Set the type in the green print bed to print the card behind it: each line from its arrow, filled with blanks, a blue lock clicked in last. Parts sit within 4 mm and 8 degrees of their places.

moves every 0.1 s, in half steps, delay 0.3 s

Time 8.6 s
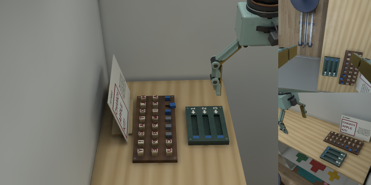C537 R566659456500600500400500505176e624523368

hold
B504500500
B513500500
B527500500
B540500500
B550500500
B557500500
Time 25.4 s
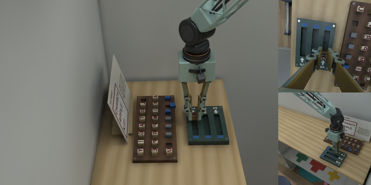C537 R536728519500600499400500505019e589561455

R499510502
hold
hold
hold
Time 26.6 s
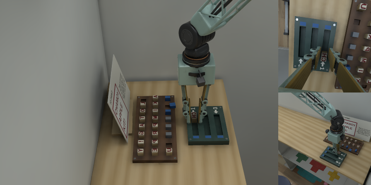C537 R535731519500600500400500505029e588562456

R484466498
R460478494
R431488486
R406498482
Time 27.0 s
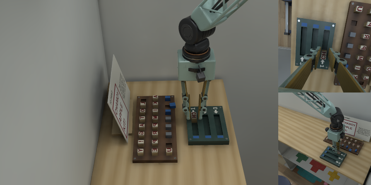C537 R535726519500600500400500505029e589560454

R395502481
R391502480
R390502480
R393504481
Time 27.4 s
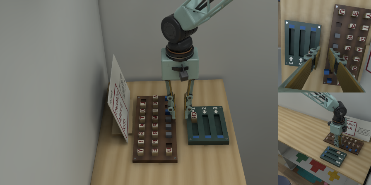C537 R517724516501600499400501505029e579564451

R401504483
R423506486
R451510491
R476510498
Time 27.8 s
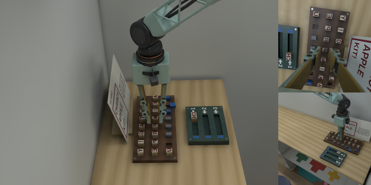C537 R494724512502600499400502505029e567574448

R492506500
hold
hold
hold
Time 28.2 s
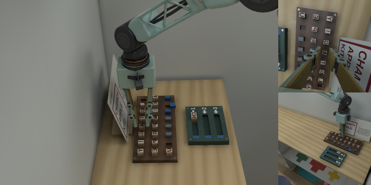C537 R487726511501600499400501505029e563577448

R500518500
R500532500
R500534500
R500518500
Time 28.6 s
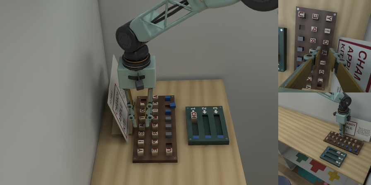C537 R487726511500600500400500505029e563577448

hold
hold
hold
R500500500500500500482
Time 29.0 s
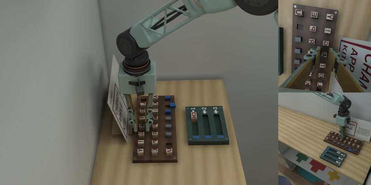C537 R487731511500600499400500505029e562580449

hold
hold
hold
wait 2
R500490500
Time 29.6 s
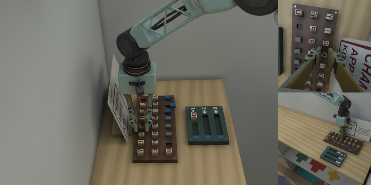C537 R487731511500600499400500505019e562580449

R500476500
R506464500
R516462502
R540468504
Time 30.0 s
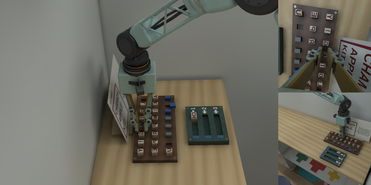C537 R487729511500600500400500505019e562579449

R569476505
R592484505
R604494506
R610500508
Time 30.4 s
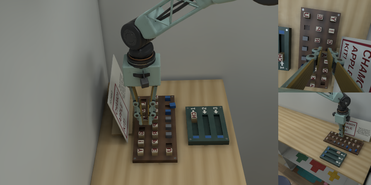C537 R495723512500600500400500505019e569571447

R611500510
R605500509
R599500507
R579502506
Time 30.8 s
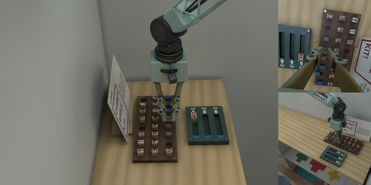C537 R518722513498600500400498505019e581561449

R551508503
R524518504
R505526503
R499522502
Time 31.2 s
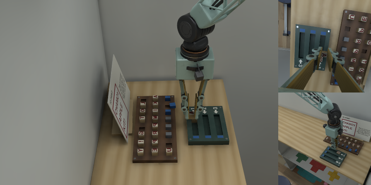C537 R534722514498600500400498505019e590556450

R498512501
R500502500
hold
hold
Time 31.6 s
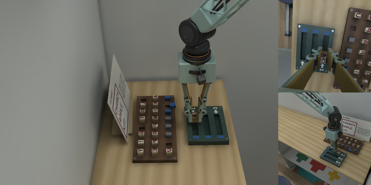C537 R535727515500600499400500505019e589558452

R500502500
R499508502
R499512504
R499512502
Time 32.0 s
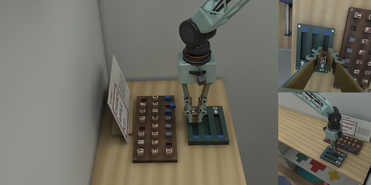C537 R535727515500600500400500505019e589558452

R499510502
R499510502
R501512502
R501512502
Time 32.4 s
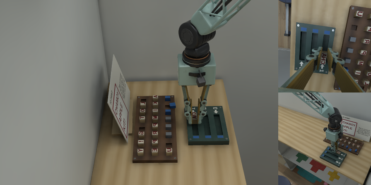C537 R535729515500600499400500505019e588559453

hold
hold
hold
R500500500500500500510
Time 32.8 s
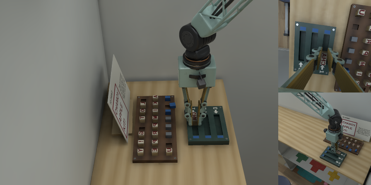C537 R535731515500600499400500505019e588561454

hold
hold
hold
R500492500
R500478500
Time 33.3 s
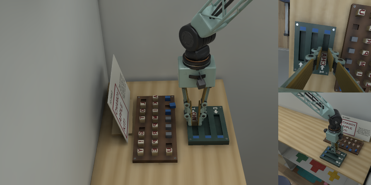C537 R535731516500600499400500505029e588561454

R494466500
R483464502
R462476505
R433490510
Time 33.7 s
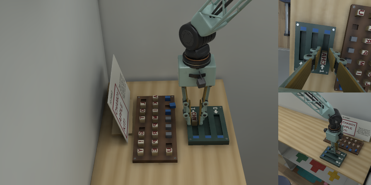C537 R535728516500600499400500505029e589559453

R410500514
R397502517
R397502515
R403506514
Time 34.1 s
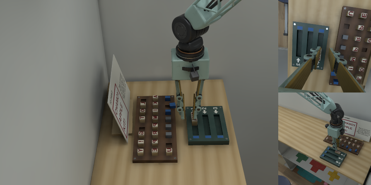C537 R525724517500600499400500505029e583563452

R425508512
R450512508
R476510504
R492504500
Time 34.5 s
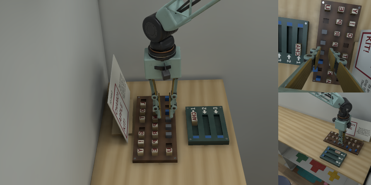C537 R507724520502600499400502505029e574571453

hold
hold
hold
R499518502
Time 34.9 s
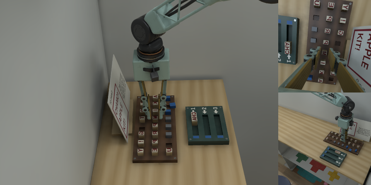C537 R500726521501600499400501505029e570575454

R500534500
R500534500
R501518498
hold
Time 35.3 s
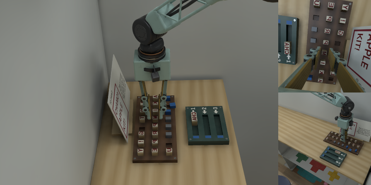C537 R500726521500600499400500505029e570576454

hold
hold
R500500500500500500482
hold
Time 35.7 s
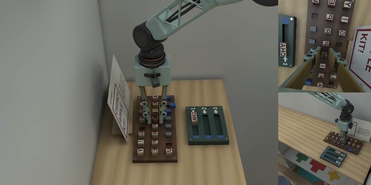C537 R500731521500600499400500505029e569578455

hold
hold
hold
hold
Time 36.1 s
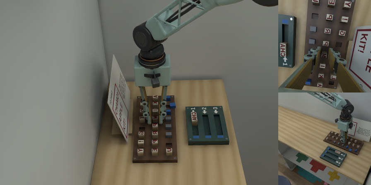C537 R500731521500600499400500505019e569578455

R500490500
R499476502
R506464500
R516462496
R538468487
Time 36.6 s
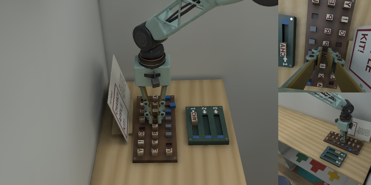C537 R500730521500600499400500505019e569577454

R567476480
R589486474
R601492470
R603498471
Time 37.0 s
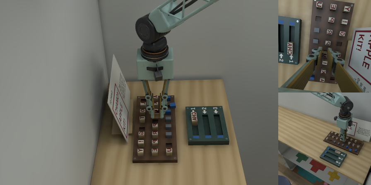C537 R505723519500600500400500505019e575568451

R596500471
R576502478
R549508486
R522518493
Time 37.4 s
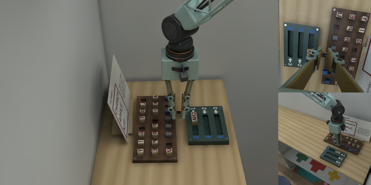C537 R526722513498600500400498505019e587556448

R508526500
R501524504
hold
hold
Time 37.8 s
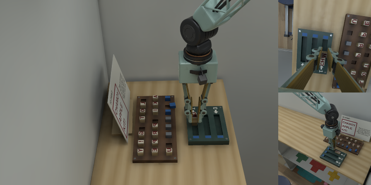C537 R535724510499600499400499505019e590555448

hold
hold
R500502500
R500506500
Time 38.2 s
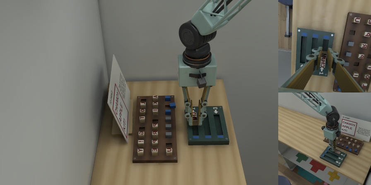C537 R535727511500600499400500505019e589557450

R499512502
R499512502
R499512502
R499512502
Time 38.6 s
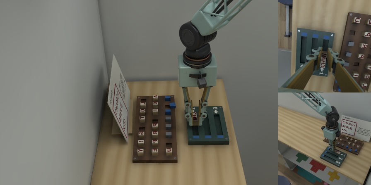C537 R535727511500600499400500505019e588557450

R499512502
R499510502
R500506500
hold
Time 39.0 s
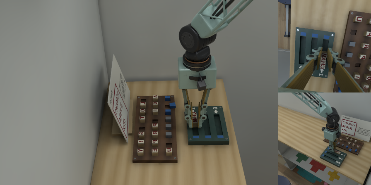C537 R535730511500600499400500505019e587559451

hold
hold
R500500500500500500510
hold
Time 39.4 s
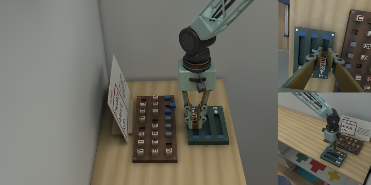C537 R535731511500600499400500505019e587559452

hold
hold
R500490500
R500476500
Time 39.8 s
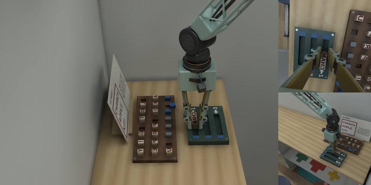C537 R535731511500600499400500505029e587559452

R495466503
R488466507
R469476515
R446490523
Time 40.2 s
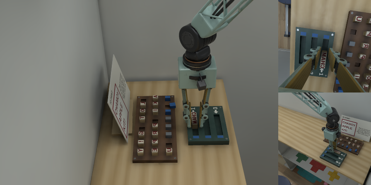C537 R535727511500600500400500505029e588557450

R426500532
R416504536
R414502538
R412502537
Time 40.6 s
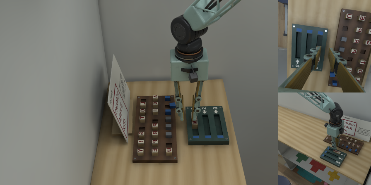C537 R525724516501600499400501505029e584561451

R414502538
R414502538
R416504536
R421506533
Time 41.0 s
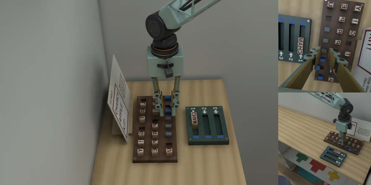C537 R507724524502600498400502505029e574573455

R437508527
R460512519
R479510509
hold
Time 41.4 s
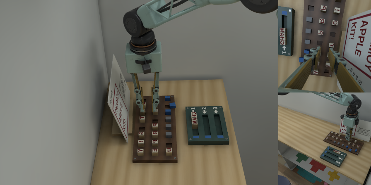C537 R491724531502600498400502505029e565586459

hold
hold
hold
R500518500
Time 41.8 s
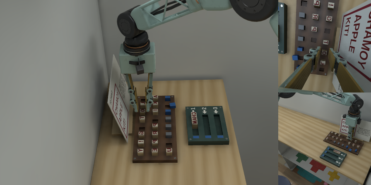C537 R488726532501600499400501505029e564589460

R500534500
R500534500
R500518500
R500506500
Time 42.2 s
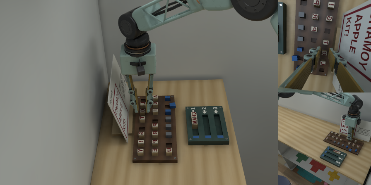C537 R488728532500600499400500505029e564589460

hold
hold
R500498500500500500482
R500500500
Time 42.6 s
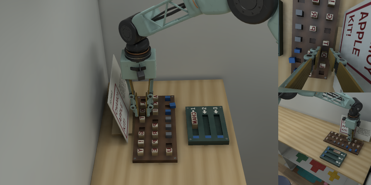C537 R488732532500600499400500505029e563591461

hold
hold
hold
hold
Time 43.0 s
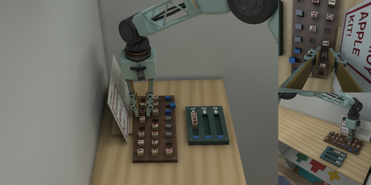C537 R488731532500600499400500505019e563591461

R500498500
R500484500
R502468499
R510460494
R519464489500500500500
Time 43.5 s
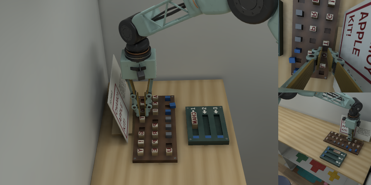C537 R488731532500600499400500505019e563591461

R541472478
R565480465
R579490456
R584494454
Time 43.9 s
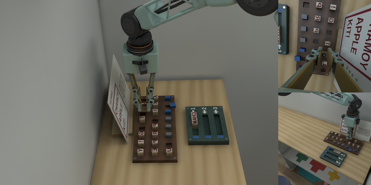C537 R493723529500600500400500505019e567582457

R584498454
R586498454
R586498454
R586500454
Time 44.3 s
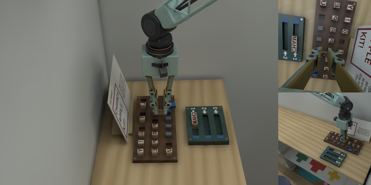C537 R510722520498600501400498505019e577567452

R579500456
R572500461
R550504474
R529512485
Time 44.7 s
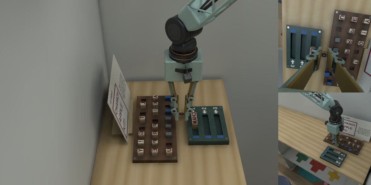C537 R527722510498600501400498505019e587556447

R511524497
R504526501
R499518502
hold
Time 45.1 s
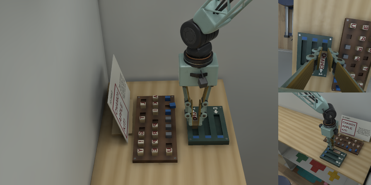C537 R535724506500600500400500505019e589554447

hold
hold
hold
R499502502
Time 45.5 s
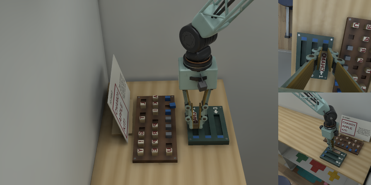C537 R535726506500600499400500505019e588555448

R499508504
R499512504
R499512502
R502510501
R502512501
